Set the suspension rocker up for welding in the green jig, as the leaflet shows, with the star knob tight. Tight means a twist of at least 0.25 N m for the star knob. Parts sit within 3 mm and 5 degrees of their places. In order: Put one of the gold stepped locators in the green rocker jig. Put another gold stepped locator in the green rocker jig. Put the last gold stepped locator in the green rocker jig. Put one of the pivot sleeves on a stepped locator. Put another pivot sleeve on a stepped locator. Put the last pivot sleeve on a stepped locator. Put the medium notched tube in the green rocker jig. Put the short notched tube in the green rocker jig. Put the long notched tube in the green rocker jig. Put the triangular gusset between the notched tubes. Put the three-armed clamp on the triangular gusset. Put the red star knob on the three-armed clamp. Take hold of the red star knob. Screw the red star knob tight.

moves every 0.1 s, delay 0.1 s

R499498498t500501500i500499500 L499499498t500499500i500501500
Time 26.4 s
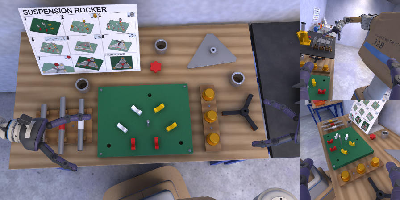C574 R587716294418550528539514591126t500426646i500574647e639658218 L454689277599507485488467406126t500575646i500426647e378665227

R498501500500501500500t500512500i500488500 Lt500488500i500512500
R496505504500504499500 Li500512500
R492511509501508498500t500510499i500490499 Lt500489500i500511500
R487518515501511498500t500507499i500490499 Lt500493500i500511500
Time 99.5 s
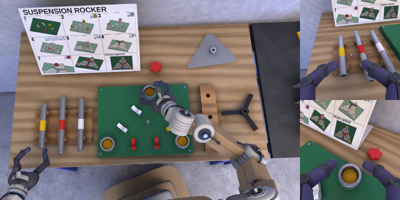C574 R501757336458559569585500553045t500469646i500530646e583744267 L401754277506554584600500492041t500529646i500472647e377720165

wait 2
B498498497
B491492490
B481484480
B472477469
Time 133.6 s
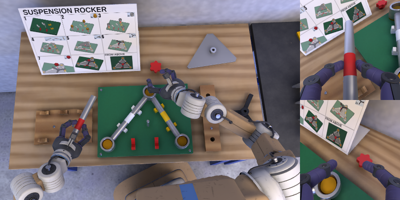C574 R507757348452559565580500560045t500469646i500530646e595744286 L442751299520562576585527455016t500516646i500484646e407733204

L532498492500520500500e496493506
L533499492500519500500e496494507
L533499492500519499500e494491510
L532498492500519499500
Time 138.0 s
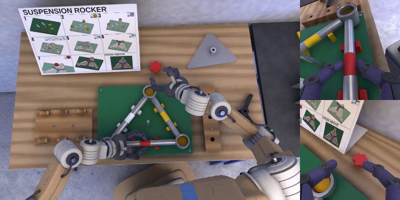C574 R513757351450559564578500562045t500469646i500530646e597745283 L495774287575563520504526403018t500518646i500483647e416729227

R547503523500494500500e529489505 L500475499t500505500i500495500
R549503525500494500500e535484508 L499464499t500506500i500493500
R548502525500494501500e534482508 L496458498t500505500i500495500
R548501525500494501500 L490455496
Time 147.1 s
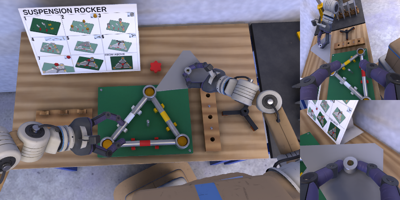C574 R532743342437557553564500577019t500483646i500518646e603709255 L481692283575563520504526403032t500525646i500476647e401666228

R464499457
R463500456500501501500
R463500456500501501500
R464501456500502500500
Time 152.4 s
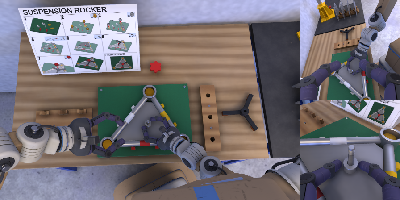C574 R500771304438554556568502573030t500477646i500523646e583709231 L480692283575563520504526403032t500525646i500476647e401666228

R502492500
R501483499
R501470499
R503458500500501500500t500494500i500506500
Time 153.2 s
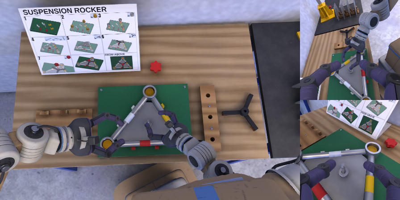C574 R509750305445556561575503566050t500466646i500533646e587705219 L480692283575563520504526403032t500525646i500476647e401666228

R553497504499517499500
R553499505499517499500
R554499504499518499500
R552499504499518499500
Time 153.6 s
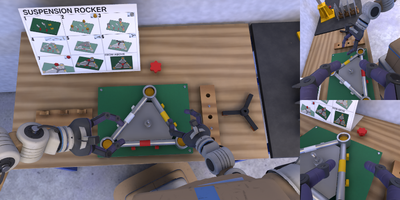C574 R533750307462558572590503544051t500466646i500533646e593700211 L480692283575563520504526403032t500525646i500476647e401666228

R552500504499518499500
R553500505498518499500
R554499504498517499500
R554499504498517499500
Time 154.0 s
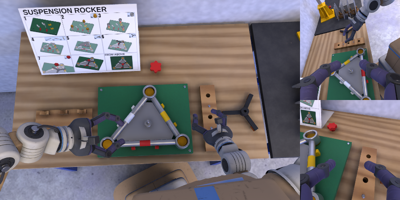C574 R556750309482561577598503520051t500466646i500533646e595696206 L480692283575563520504526403032t500525646i500476647e401666228

R553499505499518498500
R552500505499518498500
R551507504498517499500
R549515504498516499500
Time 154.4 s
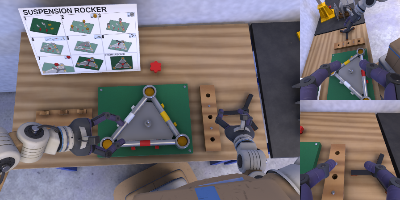C574 R579751311503563578600502494051t500466646i500533646e597694205 L480692283575563520504526403032t500525646i500476647e401666228

R542524504499514499500
R534529503499512499500
R521524501499507499500
R510516499
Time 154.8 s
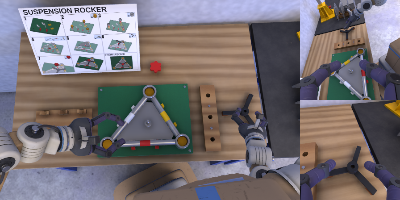C574 R593761313516564575598500479051t500466646i500533646e597697208 L480692283575563520504526403032t500525646i500476647e401666228

R503507499500501500500
hold
hold
hold
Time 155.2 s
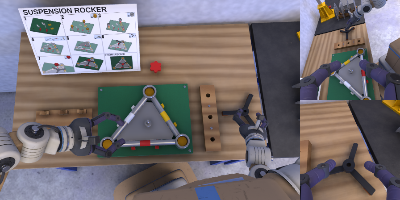C574 R595765313517564575597500477051t500466646i500533646e597698210 L480692283575563520504526403032t500525646i500476647e401666228

hold
R500499499
hold
R500499499
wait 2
R501503500t500505500i500495500
R501507502
R501513505i500495500
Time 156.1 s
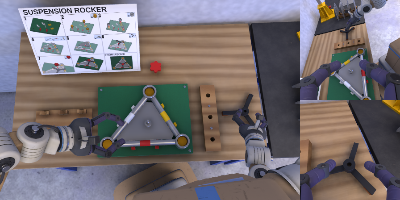C574 R594765313517564575597500477049t500467646i500533646e596698210 L480692283575563520504526403032t500525646i500476647e401666228

R501519507t500505499i500494499
R502523507t500501500i500499500
R502521506
R502515505e501506513
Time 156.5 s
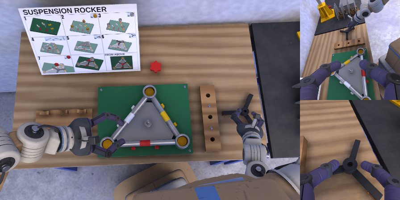C574 R595773316517564575597500477037t500473646i500527646e596702215 L480692283575563520504526403032t500525646i500476647e401666228

R501509503e502504509
hold
hold
Rt500505500i500495500
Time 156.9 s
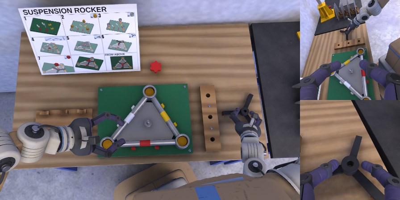C574 R595778318517564575597500477040t500472646i500528646e596703219 L480692283575563520504526403032t500525646i500476647e401666228

hold
Rt500505500
Rt500505500i500495500
Rt500505500i500495500
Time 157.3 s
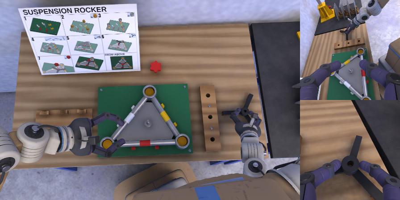C574 R595778317517564575597500477030t500477646i500524646e596703219 L480692283575563520504526403032t500525646i500476647e401666228

Rt500501500i500499500
Rt500507497i500490496
Rt500514494i500479492
Rt500519492i500473488
Ri500474489
Rt500518493i500474489
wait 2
R500491499
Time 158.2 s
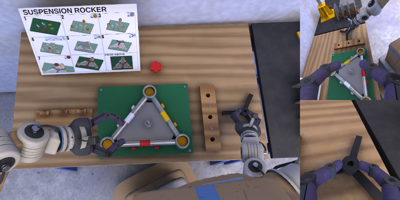C574 R595778318517564575597500477025t500480646i500521646e596703219 L480692283575563520504526403032t500525646i500476647e401666228

R500481499
R498465499500499500500
R494452497500497500500
R486448497501493500500
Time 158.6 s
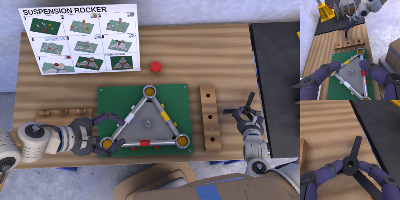C574 R594765317516565574598500479025t500480646i500521646e598700213 L481692283575563520504526403032t500525646i500476647e401666228

R478452496501489500500
R470462495501485500500e513491492
R465476494501482500500e516493498
R463489494501481500500
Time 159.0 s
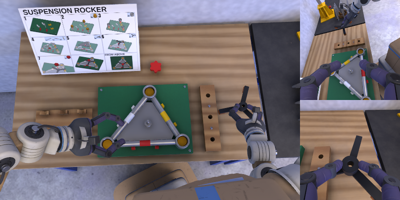C574 R581750315500565576600500500025t500480646i500521646e603696209 L480692283575563520504526403032t500525646i500476647e401666228

R462495494501481500500
R461499494500480500500
R461499494500480501500
R462498494500481501500
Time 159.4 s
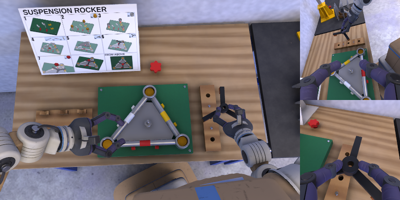C574 R563749313478565573596500529025t500480646i500521646e608696212 L480692283575563520504526403032t500525646i500476647e401666228

R462498494500481500500
R462498494500481500500
R462497495500481501500
R460498494500480501500
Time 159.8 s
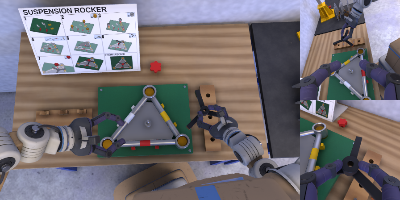C574 R548749311461565565586500552025t500480646i500521646e611698218 L480692283575563520504526403032t500525646i500476647e401666228

R462498494500480501500
R461497494500480501500
R462498495500481500500
R461498495500481500500
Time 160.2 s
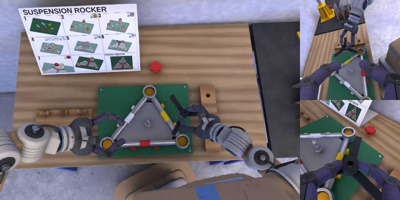C574 R530749309443564551567500574025t500480646i500521646e613702231 L480692283575563520504526403032t500525646i500476647e401666228

R461498495500480500500
R460497495500480501500
R462497495500481501500
R466497495499483500500
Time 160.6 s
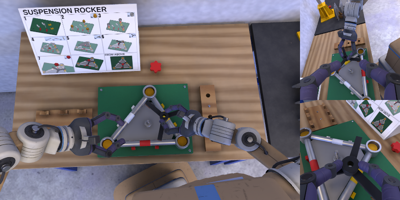C574 R510750306430564531540499592025t500480646i500521646e607708251 L480692283575563520504526403032t500525646i500476647e401666228

R471497496499485500500
R478497497500489501500
R487497498500493501500
hold
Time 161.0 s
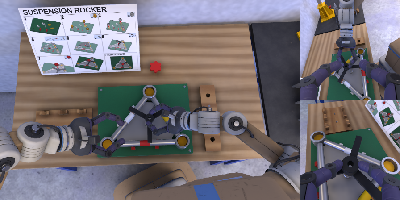C574 R501750305426564519524500597025t500480646i500521646e601709260 L480692283575563520504526403032t500525646i500476647e401666228

hold
hold
hold
R500501500
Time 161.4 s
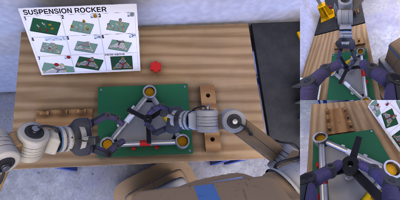C574 R500749305425564517523500597025t500480646i500521646e600709262 L480692283575563520504526403032t500525646i500476647e401666228

R500504499501500501500
R501506498501500502500
R502508498
R501508499
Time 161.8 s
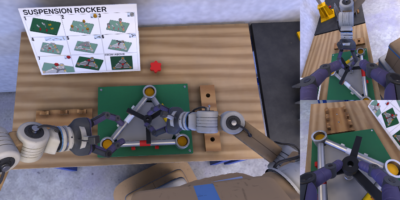C574 R500753305424563518523500597025t500480646i500521646e600709260 L480692283575563520504526403032t500525646i500476647e401666228

R500506499500501501500
R500502499
hold
hold
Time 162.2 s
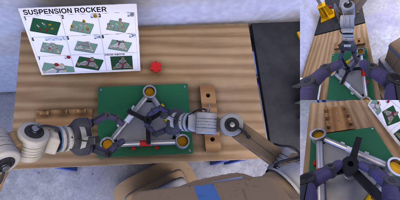C574 R500755305424562518523500597025t500480646i500521646e600709259 L480692283575563520504526403032t500525646i500476647e401666228

R501501499
R501505499
R501511499
R501514499501500501500
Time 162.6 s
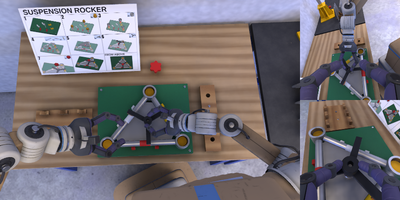C574 R500759305424562518524500597025t500480646i500521646e599709259 L480692283575563520504526403032t500525646i500476647e401666228

R501511499
R501507499
R500503499500500501500
hold
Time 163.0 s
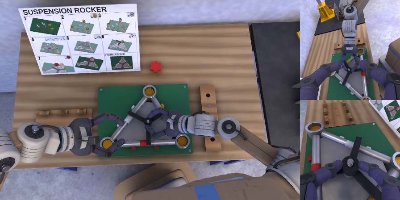C574 R500763305423561519523500597025t500480646i500521646e599710258 L480692283575563520504526403032t500525646i500476647e401666228

hold
hold
R500499499t500509497i500486496
Rt500500501i500499500
Rt500498500i500502500
Rt500496500i500504500
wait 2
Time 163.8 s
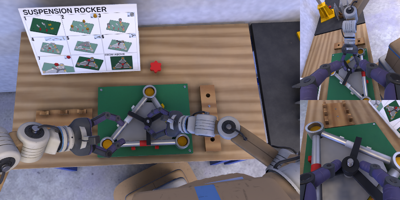C574 R500763305423561519523500597033t500476646i500525646e598710258 L480692283575563520504526403032t500525646i500476647e401666228

Rt500498500
R501499499t500498500i500501500
R501496499t500496500i500503500
R501490499
R501481499
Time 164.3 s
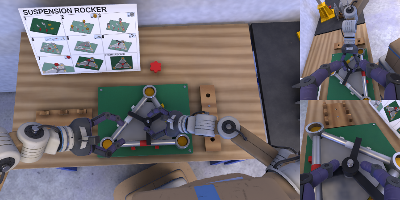C574 R500761305423561519523500597040t500472646i500528646e599710258 L480692283575563520504526403032t500525646i500476647e401666228

R501472499t500499500
R503471503500501500500t500488500i500512500
R508479509500504501500t500487500i500513500
R514488517501508502500e509497500
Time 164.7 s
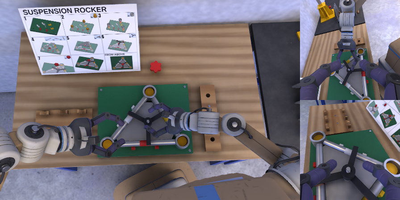C574 R502751307423561521526500597058t500462646i500536647e601709259 L480692283575563520504526403032t500525646i500476647e401666228

R520494525501513502500e510497495
R524499530501516503500
R526504532502517503500
R526506532502517503500
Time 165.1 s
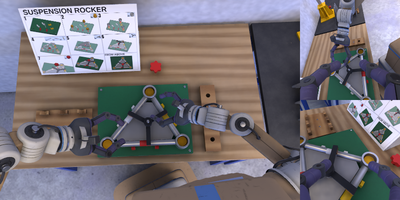C574 R510750318427558535544500590066t500458646i500541646e605708257 L480692283575563520504526403032t500525646i500476647e401666228

R524508530502516502500
R521508525501513502500
R514504516501509501500
R508501509501505501500
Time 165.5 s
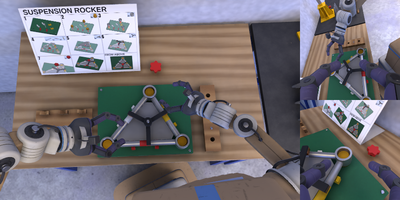C574 R520754331434555551561500579067t500458646i500541646e605708253 L480692283575563520504526403032t500525646i500476647e401666228

hold
hold
hold
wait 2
B500500505
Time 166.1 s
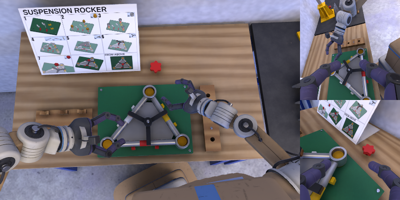C574 R521754332435554553563500578067t500458646i500541646e604708253 L480692283575563520504526403032t500525646i500476647e401666228

B501500519
B502500536
B502500549
B502500555
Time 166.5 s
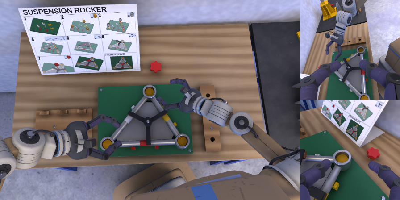C574 R512754332431554548557500582067t500458646i500541646e600708261 L475692280573563525511526404032t500525646i500476647e400666217

B502500551
B501500540
B501500521
hold
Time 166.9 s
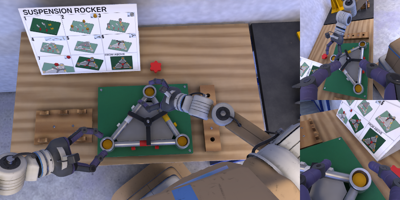C574 R496754331425554538546500589067t500458646i500541646e594708270 L466692274569563535524526406032t500525646i500476647e401666203

hold
hold
hold
R504500505
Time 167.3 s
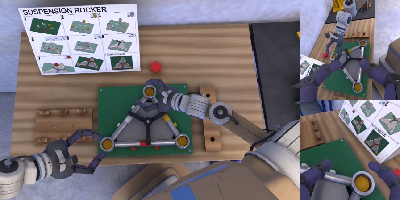C574 R496754331425554538545500589067t500458646i500541646e594708270 L466692274569563535524526406032t500525646i500476647e401666203

R508503513500501500500
R515506525500503499500
R520509535499503499500
R524513541499503499500
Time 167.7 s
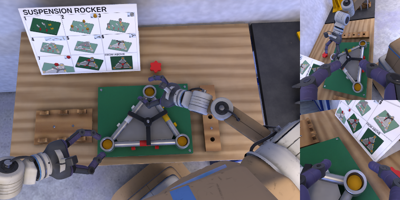C574 R499756337426555539547500588067t500458646i500541646e594708274 L466692274569563535524526406032t500525646i500476647e400666203

R525516543499504499500
R523520540499504498500
R521522536500504498500
R516518526
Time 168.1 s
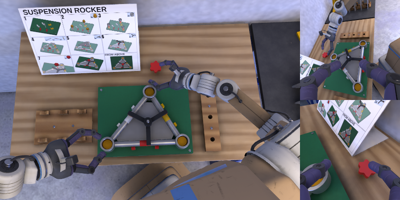C574 R510765357430557543552501585067t500458646i500541646e592705287 L466692274569563535524526406032t500525646i500476647e400666203

R511511517500502499500
R505503507
hold
hold
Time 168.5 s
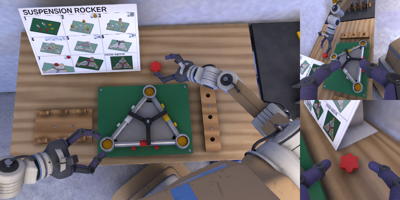C574 R514769364431557544554500584067t500458646i500541646e590704290 L466692274569563535524526406032t500525646i500476647e400666203

hold
R500499499
hold
R499500499t500505500i500495500
R498502499
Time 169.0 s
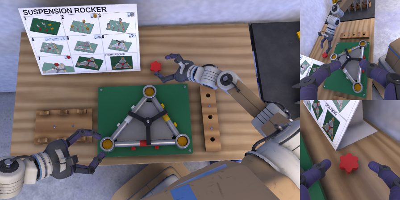C574 R514770364431557544554500584066t500458646i500541646e590704291 L466692274569563535524526406032t500525646i500476647e400666203

R496507501t500502500i500497500
R493513503t500507499i500489499
R491516505t500503500i500495500
R490518504t500509499i500489499
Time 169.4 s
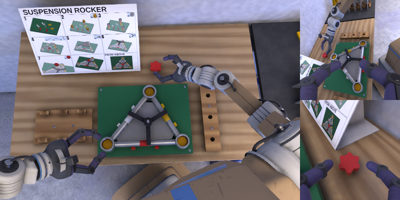C574 R512774366431557544554500584052t500465646i500533646e583704294 L466692274569563535524526406032t500525646i500476647e400666203

R492515503t500498501i500504501
R495508501
R498503500i500507501
Rt500498500
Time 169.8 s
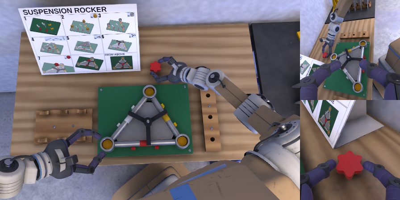C574 R509780367431557544554500584053t500465646i500534647e576703298 L466692274569563535524526406032t500525646i500476647e400666203

R500498499
Rt500506500i500495500
Rt500506500
Rt500506500i500495500
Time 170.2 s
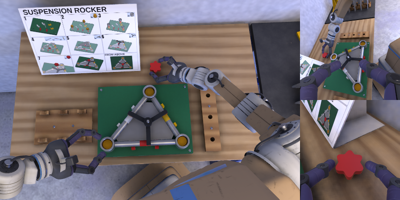C574 R509781367431557544554500584048t500468647i500533647e576703298 L466692274569563535524526406032t500525646i500476647e400666203

Rt500506500i500494500
Rt500506500i500494500
Rt500502499i500498499
Rt500507498i500489497
Rt500513496i500480494
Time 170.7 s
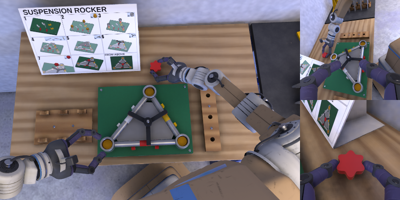C574 R509781367431557544554500584042t500472647i500530647e576703298 L466692274569563535524526406032t500525646i500476647e400666203

Rt500518494i500474491
Ri500475492
Ri500475492
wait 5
R500498498
hold
hold
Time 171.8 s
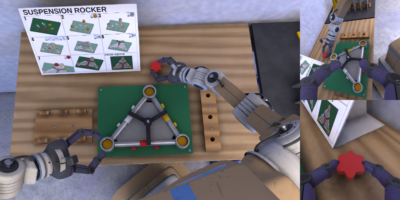C574 R509781367431558544554500584039t500473646i500529646e576703298 L466692274569563535524526406032t500525646i500476647e400666203

hold
R500490499
R500481498
R501469495
R500458491500499500500e529502487
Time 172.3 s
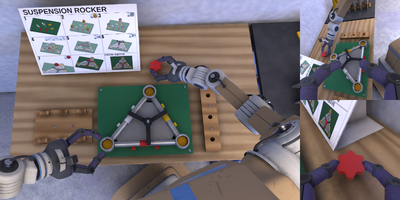C574 R508776367431558544554500584039t500473646i500529646e582704294 L466692274569563535524526406032t500525646i500476647e400666203

R499453482500498501500
R497453474500497501500
R495460465501497501500
R494468457501496501500
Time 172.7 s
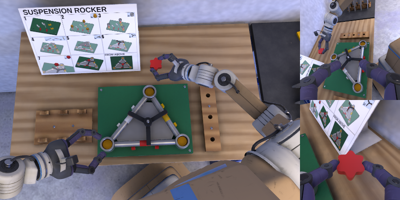C574 R508757359430558542552500585039t500473646i500529646e595705286 L467692274569563535524526406032t500525646i500476647e400666203

R493479451500496501500
R493490449500495500500
R493496447500495501500
R493498447500495501500
